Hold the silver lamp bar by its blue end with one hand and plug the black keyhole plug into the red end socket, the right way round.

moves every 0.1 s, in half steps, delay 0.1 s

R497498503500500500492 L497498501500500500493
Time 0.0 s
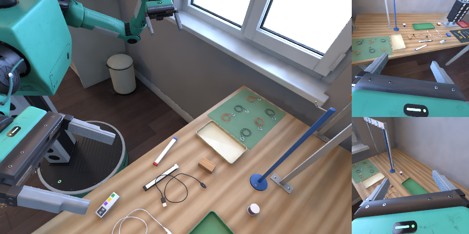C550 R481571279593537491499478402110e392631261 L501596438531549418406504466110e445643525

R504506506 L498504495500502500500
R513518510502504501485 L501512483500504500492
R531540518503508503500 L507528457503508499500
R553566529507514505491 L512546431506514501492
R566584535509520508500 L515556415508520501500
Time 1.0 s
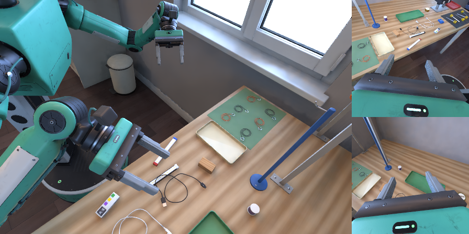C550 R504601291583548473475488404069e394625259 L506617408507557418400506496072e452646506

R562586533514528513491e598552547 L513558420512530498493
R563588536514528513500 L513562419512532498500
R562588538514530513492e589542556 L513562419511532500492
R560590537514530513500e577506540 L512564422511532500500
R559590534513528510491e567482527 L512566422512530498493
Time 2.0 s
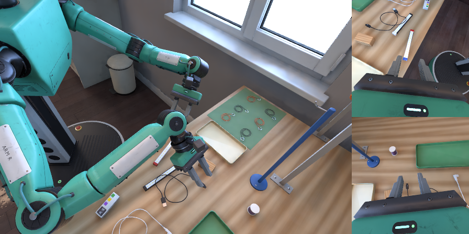C550 R538653307550572452431499427036e436630280 L513655363465572440414500551044e463631458

R525576517506508502500e526508526 L504564465503508497500
R511548509 L502544481
R502530505 L500526496
hold
hold
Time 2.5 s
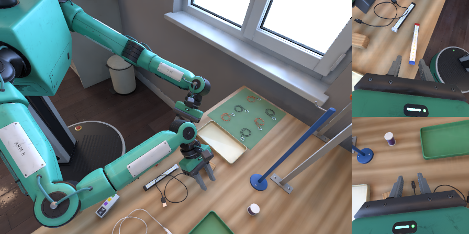C550 R542666309547574452429500430036e439632283 L514666358463573443416500554044e461629450

hold
L497498501
R499498502
R499498502500500500496 L497498501500500500496
R493498506 L491498500
R487498510500500500495 L484498497500500500496
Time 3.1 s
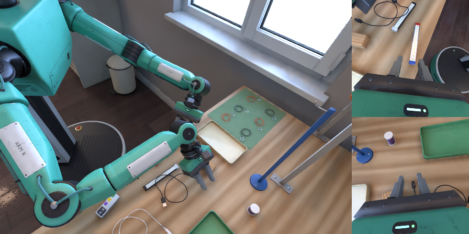C550 R542666309547574452429500430032e439632283 L514666358464573443416500554040e461629449

R484510511 L480508496
R487524510500498500497 L482522497500502500497
R492528508 L489528500
R497524503 L495524502
R499516502 L497516503
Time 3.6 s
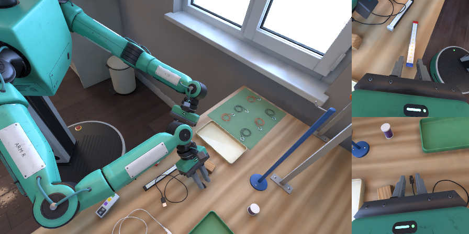C550 R539671311547574453429500429025e437634283 L511671356463573443416500554033e460633450

R499510502 L497510503
hold
hold
R497500501500500500475 L497500501500500500467
hold
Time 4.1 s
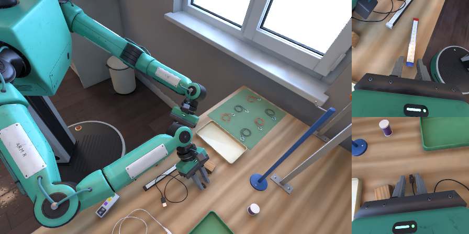C550 R539673311547574453429500429025e437635284 L510673357463573443416500555033e459633450

hold
hold
hold
hold
R497484501499496502500 L497496501
R495466502500490500500 L497490501
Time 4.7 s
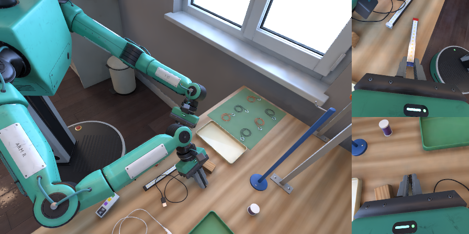C550 R539673311547574453429500429010e437635284 L510673357463573443416500555017e459633449

R487446501500472500500 L497478501
R475436502500456500500 L495468502
R465440500500448500500 L495464502
R458454501500446500500 L497466503
R455470502500446500500 L498474504
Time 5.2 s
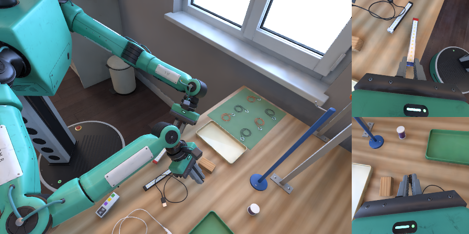C550 R534661311560574471456500410010e428627273 L510667356463574443416500555017e460632451

R454478502500446500500 L498484504
R454484502500446500500
R453488504502446501500
R451494503502446501500
R452498501502444501500
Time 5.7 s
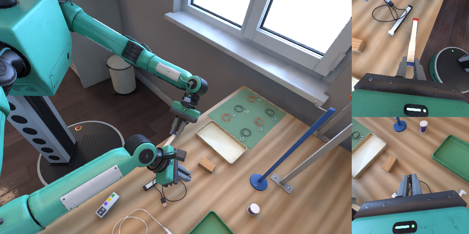C550 R522656312567575502504500400010e409615260 L510664357463573443416500555017e461631451

R451500503500444500500
R449502502500446500500
R448504504500446500500
R447504501502446501500 L497496501
R443508501502446501500
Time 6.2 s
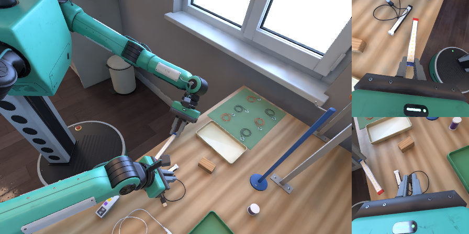C550 R509657312557575534551500414009e395602254 L510664357463573443416500555017e461631451

R437510503500446500500
R427516508500448500500
R423522512500454500500
R443524532500472500500
R470520550
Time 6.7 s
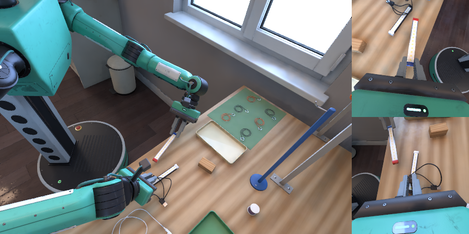C550 R491662313538574556583500444009e387594253 L510664356463573443416500555017e461631451

R489514550
R499504537500498500500
R502498520
hold
hold
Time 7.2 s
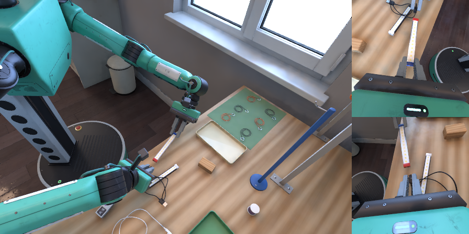C550 R489664323536574557584501446009e389597253 L510664356463573443416500555017e461631451

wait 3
R497496503 L496496505
hold
L496496505
hold
hold
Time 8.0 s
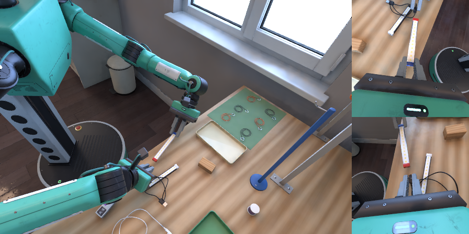C550 R489664323536574557584501446009e389597253 L510664357463573443416500554017e461631452

R502498512
R503498519
R506498522501498498500
R507498518
R505498513
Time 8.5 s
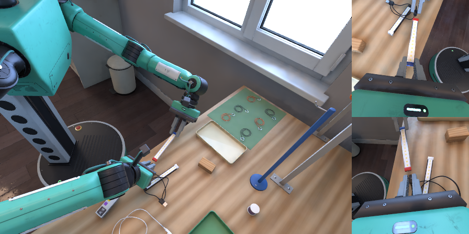C550 R491664326536574557585500447009e391600253 L510664357463573443416500555017e461631452

R502498510
hold
R498498504
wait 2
R499498502
R500496504
R501496507
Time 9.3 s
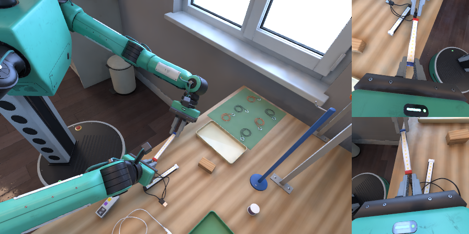C550 R491664328536574557585500447009e392601254 L510664357463573443416500555017e461631452

R501498507
R502498510
R503496512
R506496516
R508496517
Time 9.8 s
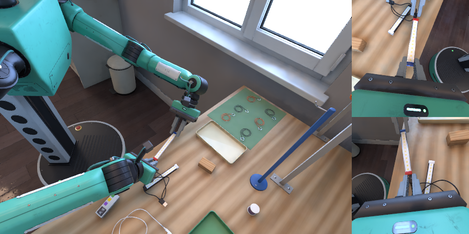C550 R492664329536574557585500447009e393602254 L510664357463574443416500554017e461631452

R506496516
R505496513
R503496512
hold
R498496504
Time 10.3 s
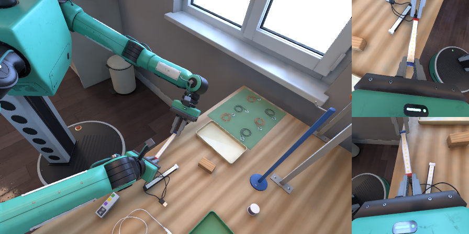C550 R493664330535574557585500447009e394604254 L511664358464574443416500554017e461631452

R496496500
R494496498
R493498495
R495498496
hold
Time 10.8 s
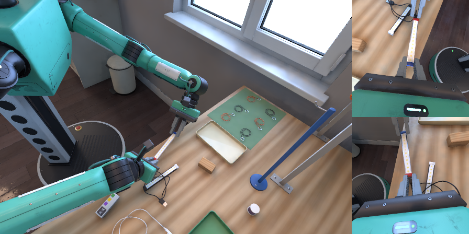C550 R492664329536574557585500447009e393603254 L510664357463573443416500554017e461631452

hold
R497504501 L498504504
R497510501 L498512504
R497518501 L498520504
R499524502 L498524504
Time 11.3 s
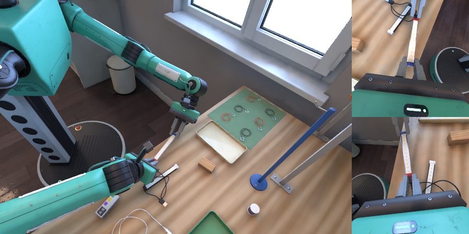C550 R492666329536574557585500447009e393603254 L510666357463573443416500554017e461632451

R497524501 L498526504
R497520501 L498524504
R497514501 L498518506
R499508502 L498510504
hold
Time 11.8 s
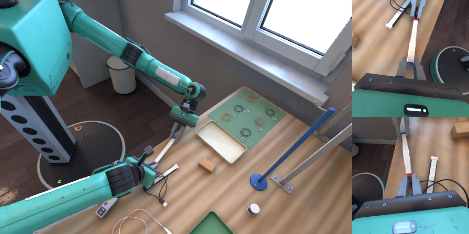C550 R492672329536574557585500447009e394605254 L510672357463573443416500554017e460633451

hold
L497498503
hold
R497496501500500500520 L497498503500500500517
hold
hold
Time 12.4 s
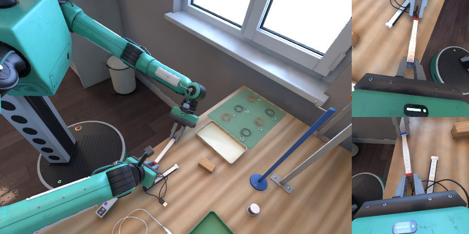C550 R492672329536574557585500447028e394605254 L510673357463573442416500554027e460634451

hold
hold
R497486501 L498486504
R496472498500500500512 L499470506500500500511
R491446490 L504446515
R485428480500500500518 L511428524500500500510
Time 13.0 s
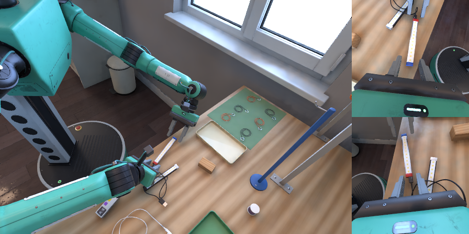C550 R492670329536574557585501447036e394604254 L510670357463573443416500554045e460633451

R477422468 L517420536e519468512
R472430464500498500512 L520428539500502500511e515466511
R476448470 L518448534e510474507
R485468480500500500500 L510468522500500500500e507482503
R493486491 L503484512
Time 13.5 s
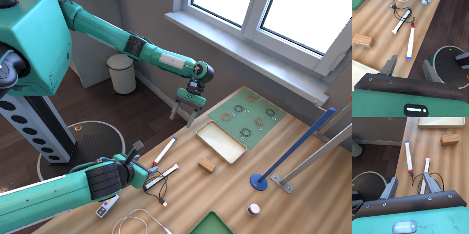C550 R487653321535574558585500447066e384591252 L515653365463573443416500555066e464626456

hold
hold
R498498504
hold
hold
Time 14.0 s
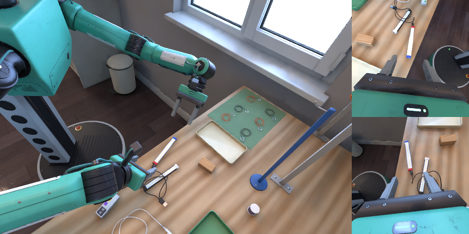C550 R486651320535574557585501447066e383590252 L516651366463573443416500555066e465625457

hold
hold
hold
hold
hold
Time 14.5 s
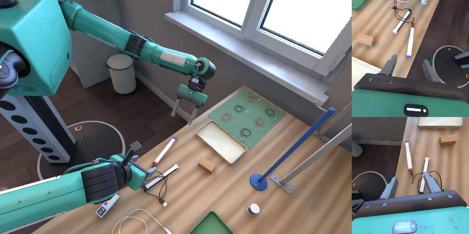C550 R486651320535574557585501447066e383590252 L516651366463573443416500555066e465626457

done
